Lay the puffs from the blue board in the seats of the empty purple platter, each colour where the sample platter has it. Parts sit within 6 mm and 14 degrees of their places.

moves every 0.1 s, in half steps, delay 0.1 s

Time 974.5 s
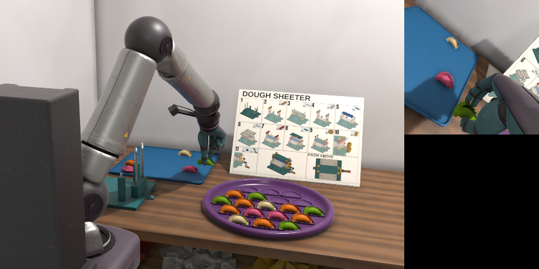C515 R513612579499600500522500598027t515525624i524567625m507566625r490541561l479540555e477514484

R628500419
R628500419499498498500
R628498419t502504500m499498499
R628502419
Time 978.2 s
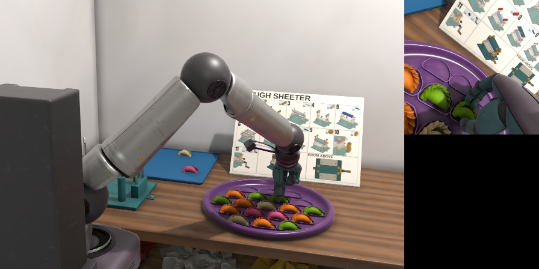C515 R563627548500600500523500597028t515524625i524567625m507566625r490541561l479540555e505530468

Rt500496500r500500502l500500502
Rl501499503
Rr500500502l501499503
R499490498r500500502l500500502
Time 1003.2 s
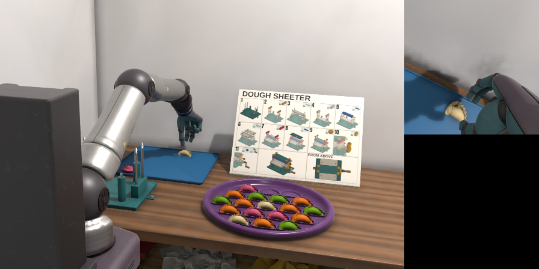C515 R492617643500600500537500593040t515520624i524574625m506574625r491541566l479539559e461548532

hold
hold
hold
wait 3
R503498497
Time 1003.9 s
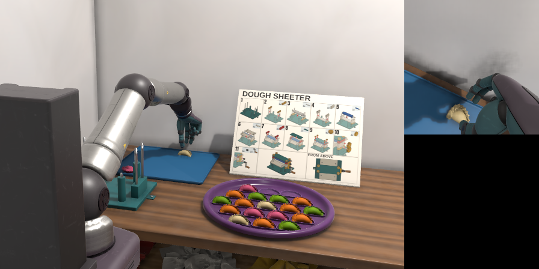C515 R492619645500600500538500593040t515520624i524574625m506574625r491541566l479539559e461551533

hold
hold
R501522497
R502542499
R502550499
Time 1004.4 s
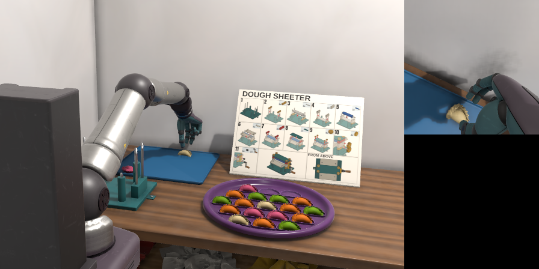C515 R492619645500600500538500593040t515520624i524574625m506574625r491541566l479539559e461551533

R502542499
hold
hold
hold
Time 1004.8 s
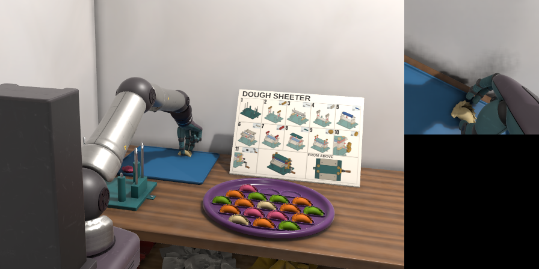C515 R492626645500600500538500593040t515520624i524574625m506574625r491541566l479539559e462554535

hold
hold
Rt500504500i500495500m500495500
hold
Rt500504500i500495500m500495500
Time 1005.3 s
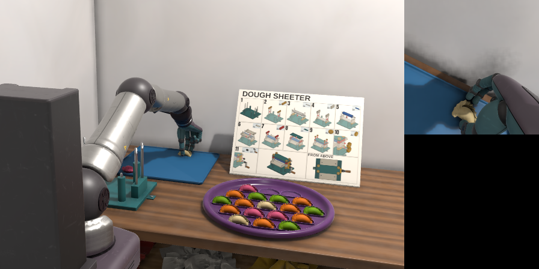C515 R492627645500600500538500593035t515522624i524572625m506571626r491541566l479539559e462554535

Rt500503500i500495500m500495500
Rt500498500i500499500m500495500
Rt500498500m500495500
Rt500502500i500498500m500499500
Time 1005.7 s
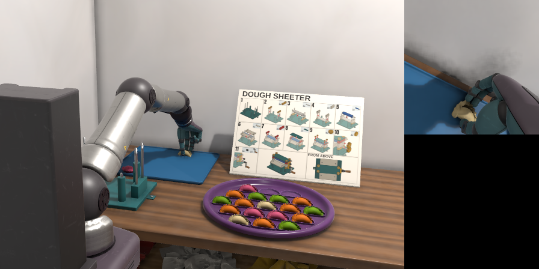C515 R492627645500600500538500593031t515522624i524568626m506566626r491541566l479539559e462554535

Rt500507499i500497499m500500499r500500498l500500499
R501492497r500500497l501500497
R501478497i500497499m500498499
R500458489500498500500r499500497
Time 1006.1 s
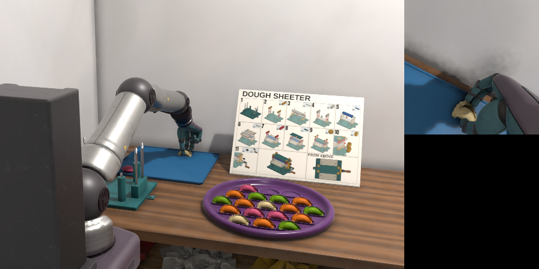C515 R492626645500600500538500593028t515524624i524568625m506566625r491541564l479539558e462554535

R498438477l500501498
R498430449t501504500i499497500r500501498
R499434415500496500500
R501446382500494500500
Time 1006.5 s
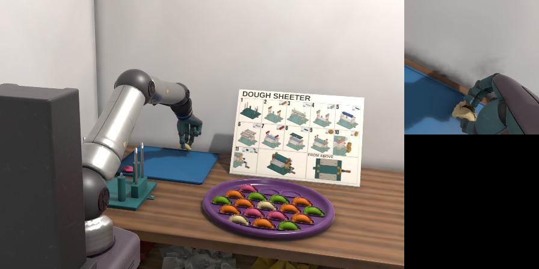C515 R492618641500600500537500593027t515524624i524567625m506565625r490541561l479540555e461548532

R508462361
R516478353500494500500
R526490352498494501500
R540496353498492501500
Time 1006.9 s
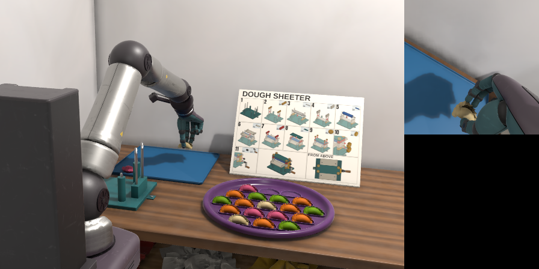C515 R494612621500600501534499594027t515524625i523567626m506565625r490541561l479540555e461529517

R554498357
R567498362500494500500t501505499i500497500m500498500
R580500370500494500500
R590500379498492501500
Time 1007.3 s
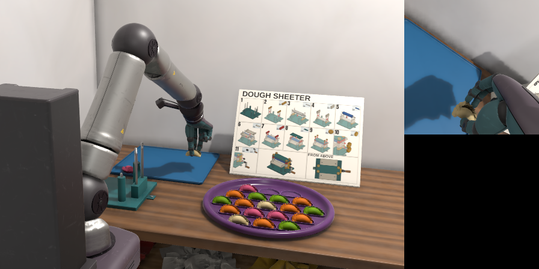C515 R502612599500600501531499595026t515524624i524566626m506565625r490541561l479540555e466518501

R602500390
R612500399498494501500
R619500407500494500500
R627498417500492500500
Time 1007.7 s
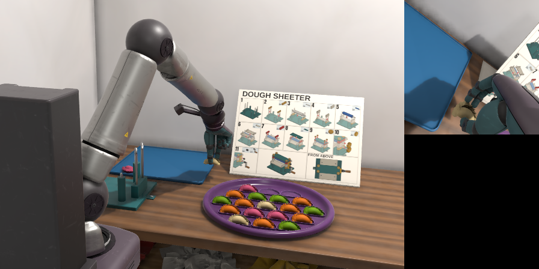C515 R518612582500600500528500596026t515525624i524566626m506565626r490541561l479540555e475515488

R632498424
R635502431501494502500
R637508439501494502500
R632518447500494500500e585550471
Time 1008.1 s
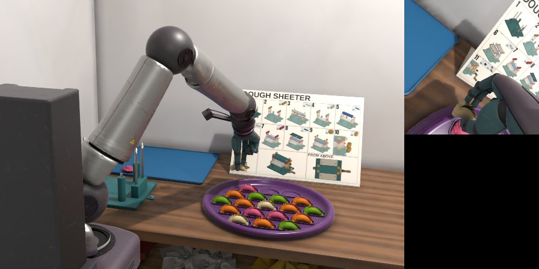C515 R538612570500600500524500597026t515525624i524566626m506565626r490541561l479540555e487518480

R618530456500494500500e582556478
R594540465e569552485
R562544477e551544494
R534538488e533530498
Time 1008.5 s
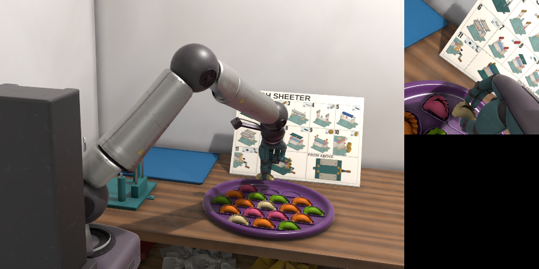C515 R556617564499600500521500598026t515525624i524566626m506565626r490541561l479540555e499526476

R515524494e517516500
R505510496501500497500e506506500
hold
hold
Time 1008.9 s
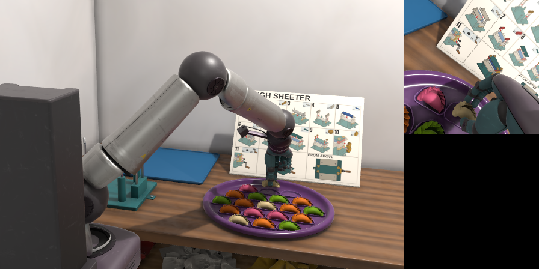C515 R559621563500600500521500598026t515525624i524566626m506565626r490541561l479540555e504530476

Rt499504499
hold
hold
hold
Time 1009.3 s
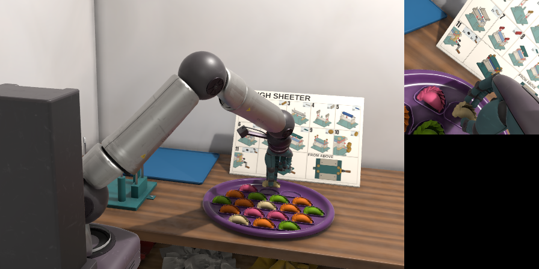C515 R559621562500600500521500598026t514525624i524566626m506565626r490541561l479540555e504530476

R494498502
hold
hold
hold
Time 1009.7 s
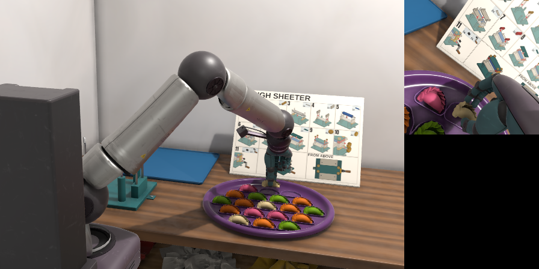C515 R559621563500600500521500598026t514525624i524566626m506565626r490541561l479540555e503530476

Rt501505500i500497499
hold
hold
R497510497501506502500
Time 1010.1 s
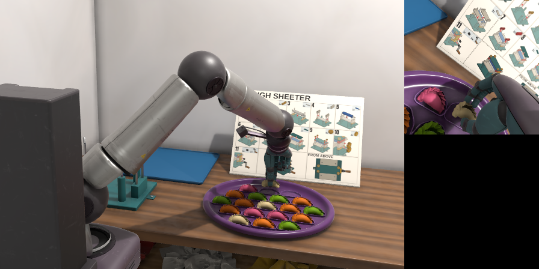C515 R559621563500600500521500598025t514525625i524566626m506565626r490541561l479540555e503530476

R495522498501510502500
R495530498500510500500
R496528500
R497518499500504500500
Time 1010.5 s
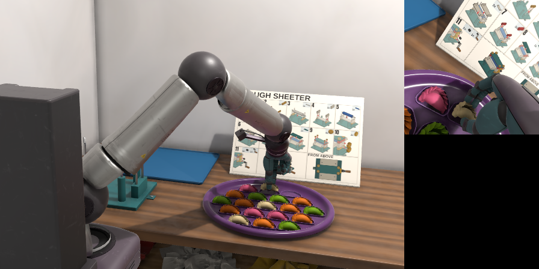C515 R558624563500600500525500597025t514525625i524566626m506565626r490541561l479540555e503530477

R499510498500502500500t502504499i499497499
R499502498
hold
hold
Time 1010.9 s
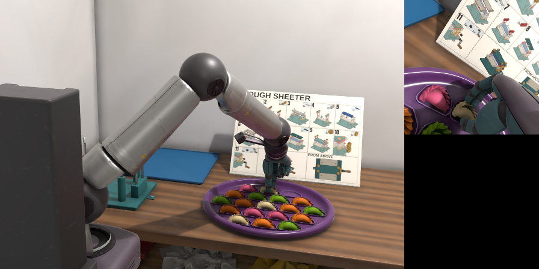C515 R558626563500600500527500596025t516525625i524566625m506564625r490541561l479540555e504531477

Rt500504499i500498500m500499500
Rt500501500i500499500m500499500
Rt500499500i500501500m500501500
Rt500496500i500503500m500503500
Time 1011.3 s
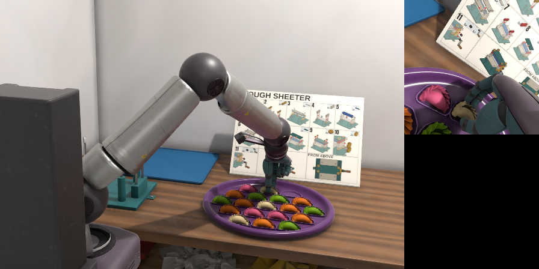C515 R558626563500600500527500596026t515524625i524566626m506564626r490541561l479540555e504531477

Rt500495500i500505500m500506500
Rt500495500i500507500m500509500r500500502l500500502
Rt500497500l500499502
Rt500499500l500499503
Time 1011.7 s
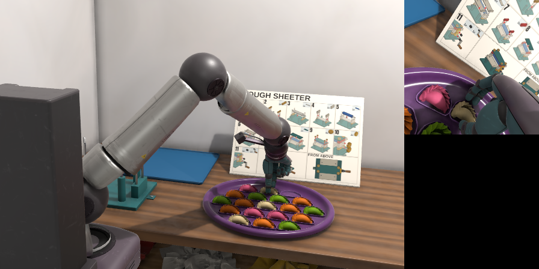C515 R558626563500600500526500596038t515519625i524572626m506572626r490541562l479540556e504531477

Rr499500502
Rl500500502
R497496499r500500502
R497484499
R496468500r500499501
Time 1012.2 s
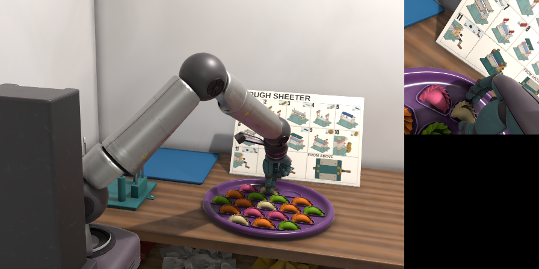C515 R558626563500600500527500596041t515519625i524574626m506574626r490541565l478539559e504531477

R487446500500490500500r500499501
R474432505500478500500
R449432512500458500500
R425440521500440500500
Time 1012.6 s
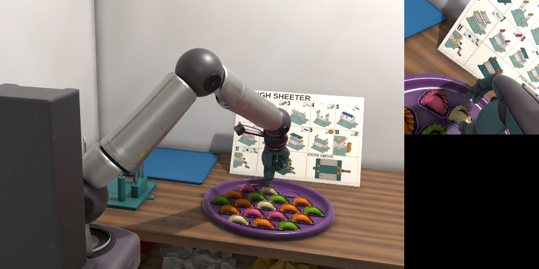C515 R556619563500600500521500598041t515519625i524574626m506574626r490540566l478539559e502528476

R405458526500426500500
R395472528500420500500
R391484529502418499500
R390490530502418499500
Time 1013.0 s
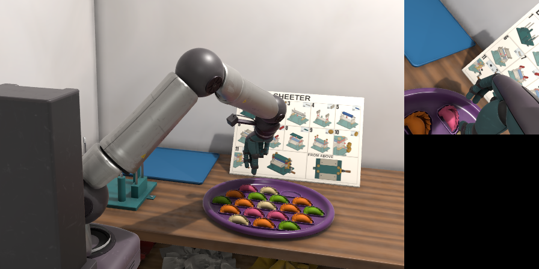C515 R542612568500600500483500598041t515519625i524574626m506574626r490540566l478539559e502528474

R388494531500418500500
R388498531500418500500
R390498530500420500500
R388498531501420502500
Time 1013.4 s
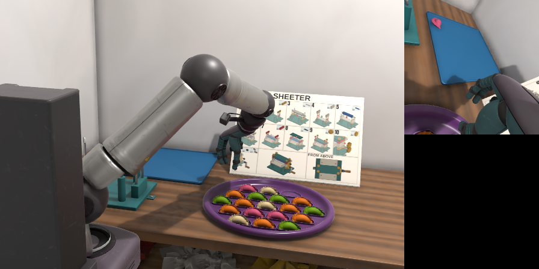C515 R525611573501600500442500581041t515519625i524574626m506574626r490540566l478539559e505531477

R390498530501420502500
R388498531501418502500
R390498530500418500500
R390500530500418500500
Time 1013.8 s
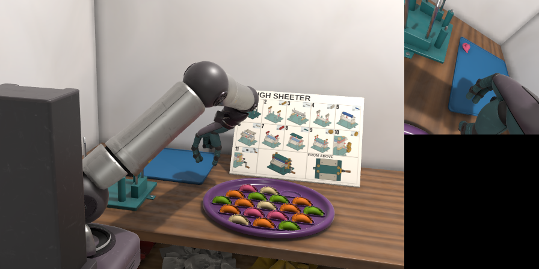C515 R508611578500600500413500549041t515519625i524574626m506574626r490540566l478539559e506536486

R388498531500418500500
R388500531500420500500
R388498531500420500500
R390498530500420500500
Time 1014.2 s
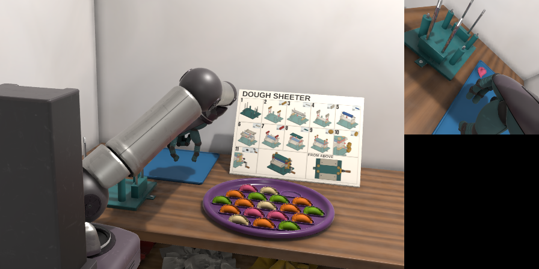C515 R491611583500600501400500507041t515519625i524574626m506574626r490540566l478539559e503541498

R390498530500418500500
R390498530500418500500
R388500531500418500500
R388500531500420500500
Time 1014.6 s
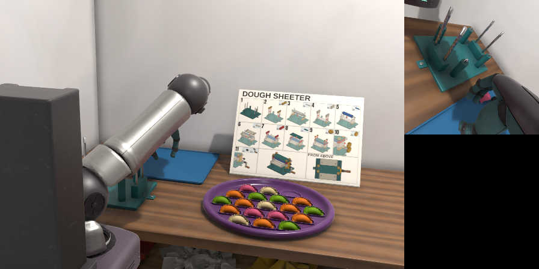C515 R474611588500600501407500464041t515519625i524574626m506574626r490540566l478539559e496547512

R390504530500420500500
R393508529499422498500
R412510522499436498500
R435512515499452498500
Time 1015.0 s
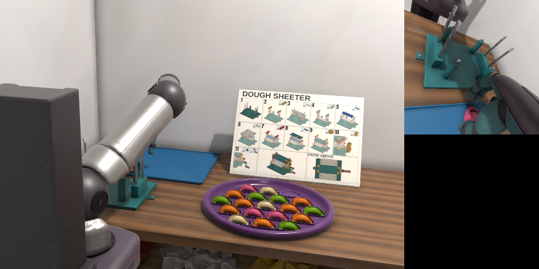C515 R457612593500600500430500428041t515519625i524574626m506574626r490540566l478539559e482554527

R455514510500466500500e440518533
R464516507500474500500e429500526
R467516508500478500500e414488521
R470522507500482500500e426494519
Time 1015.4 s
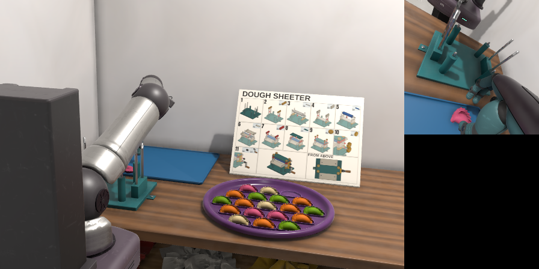C515 R449615595500600500446500416041t515519625i524574626m506574626r490540566l478539559e471557533

R477526506502486499500e448502515
R486522503
hold
R499504498500498500500
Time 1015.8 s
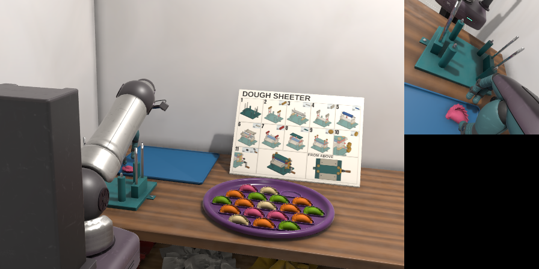C515 R446619597500600500452500412041t515519625i524574626m506574626r490540566l478539559e462556536

hold
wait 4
R503498497
hold
hold
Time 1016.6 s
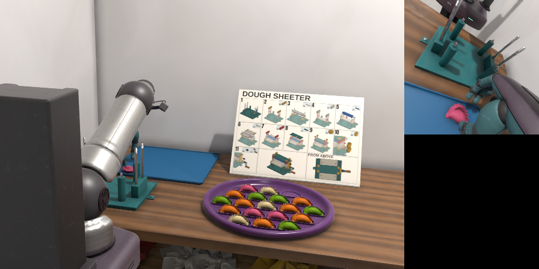C515 R446619597500600500453500412041t515519625i524574626m506574626r490540566l478539559e461556536

R503498497
hold
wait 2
R501522497
R501542497501500502500
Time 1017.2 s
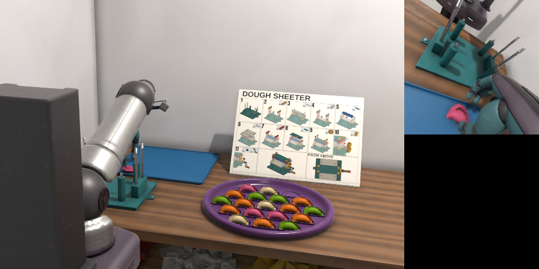C515 R446619596500600500453500412041t515519625i524574626m506574626r490540566l478539559e461556536

R501550497
R501540497
R501524497
hold
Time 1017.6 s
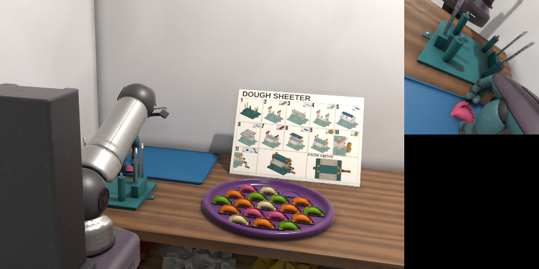C515 R446625596500600500453500412041t515519625i524574626m506574626r490540566l478539559e462558537

hold
Ri500501500
hold
hold
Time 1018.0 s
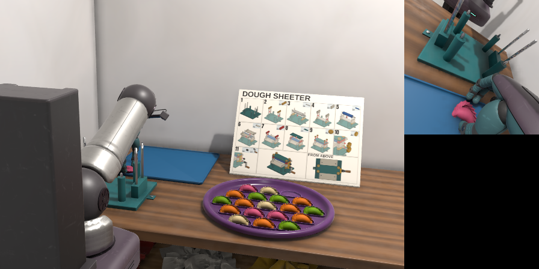C515 R446626596499600500453499412040t515519625i524574625m506574626r490540566l478539559e462559537

Rt500506500i500496501m500494500
hold
Rt500506499i500495500m500494499
Rt500505500i500493500m500494500
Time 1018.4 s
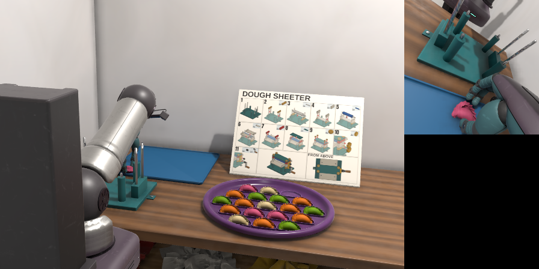C515 R446626596499600499453499412032t515524625i524572626m506569626r490540566l478539559e462559537

Rt500505500m500495500
Rt500499500i500493499m501500500
Ri500491499
Rm500501499
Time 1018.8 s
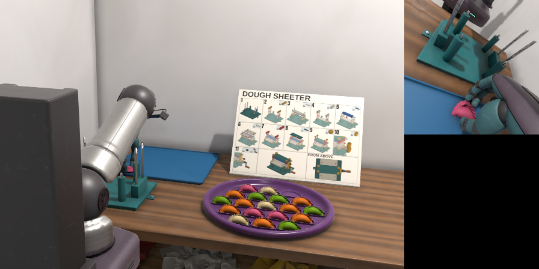C515 R446626596499600499453499412028t515525625i524569626m506567626r490540566l478539559e462559537

Rt500506499i499497499m500497499
Rt500509499r500500497l501500498
R501492497t501508499m500496499
R500480496m500497500r500500497l501500497
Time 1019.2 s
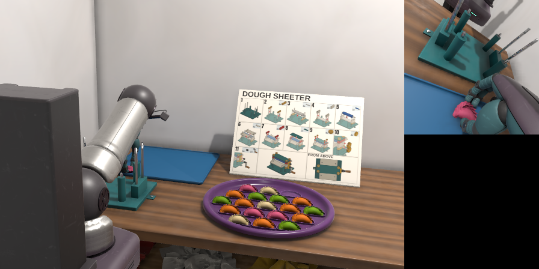C515 R446627597500600500453500412027t515525625i524567625m507566625r490540564l479539558e462559537

R507458495500502500500r500501498
R516436492500510500500
R542428487500526500500r500501498l500501499
R571432478500548500500
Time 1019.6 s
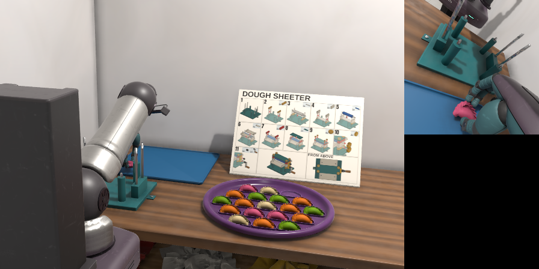C515 R447620596500600500451500413026t515526625i524568625m507566626r490541562l479539556e462557536

R600448470500564500500
R617464463500576500500
R624480461500580500500
R627490462500582500500
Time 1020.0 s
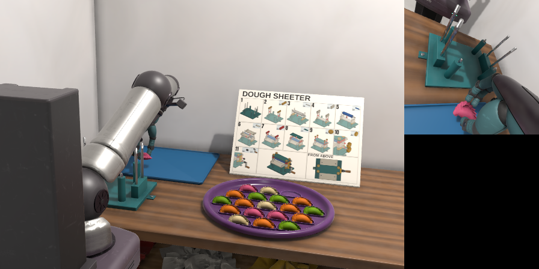C515 R462613592500600500425500434026t515526624i524568625m507566626r490541561l479540555e473548528

R627496462500582500500
R627498462501580502500m499497498
R627498462501580502500
R627498462500580500500
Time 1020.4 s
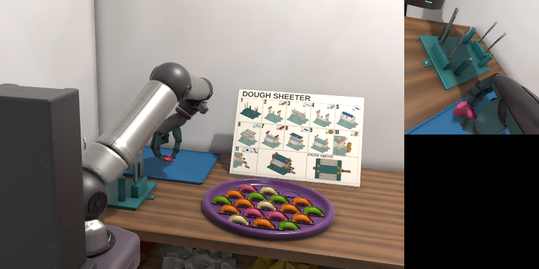C515 R481612586500600500404500472026t515526624i524567625m506566625r490541561l479540555e485541516

R627500462500582500500
R627498462500582500500
R627500462500582500500
R628498461500580500500
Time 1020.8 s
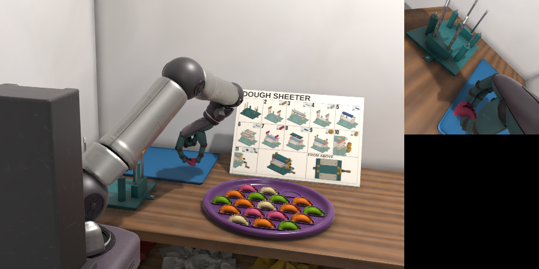C515 R501612581500600500401500516026t515526624i523567625m506566625r490541561l479540555e493536505

R627498462500580500500
R627498462502580499500
R625498463502582499500
R626500460500582500500
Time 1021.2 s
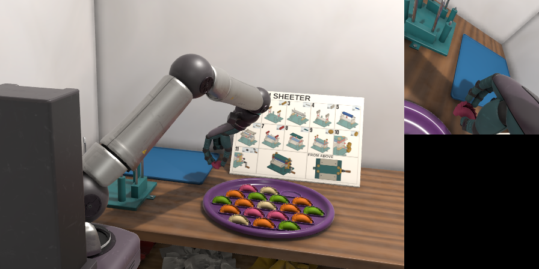C515 R521612575499600500417499556026t515526624i523567625m506565625r490541561l479540555e498533495

R627498462500582500500
R627498462500580500500
R625498463500580500500e502492478
R625498463499580498500
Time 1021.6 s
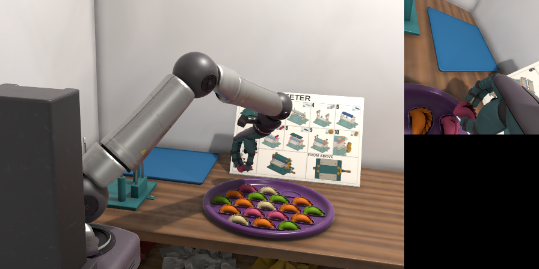C515 R541612569499600500449499586026t515526624i523567625m506565625r490541561l479540555e500532488

R625502463499580498500
R625506463499582498500
R618516463502578499500
R607528467502570499500
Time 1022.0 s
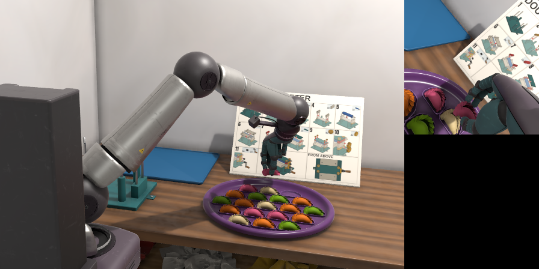C515 R560613564499600500490500600026t515526624i523567625m506565625r490541561l479540555e501531486

R584538473501554497500t499505499i500498500
R555544482499536498500
R531538491
hold
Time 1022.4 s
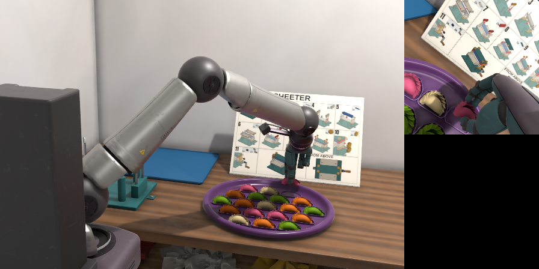C515 R573619560499600500519500598025t515526624i524567626m506566625r490541561l479540555e503534487

R504512499
R499502498
hold
hold
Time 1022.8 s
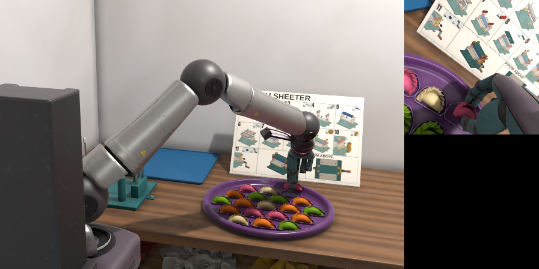C515 R575621559500600500521500598025t515526624i524567626m506566625r490541561l479540555e504535488

hold
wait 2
R496496500
R494496500
hold
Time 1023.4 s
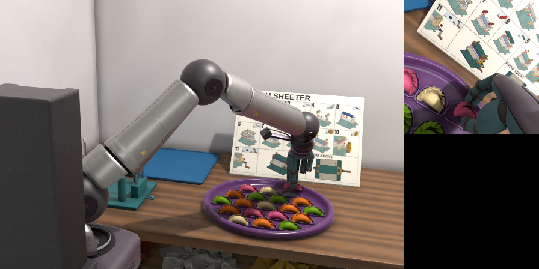C515 R575621559500600500521500598025t514526624i524567626m506566625r490541561l479540555e504535488

hold
hold
hold
R497510497500506500500
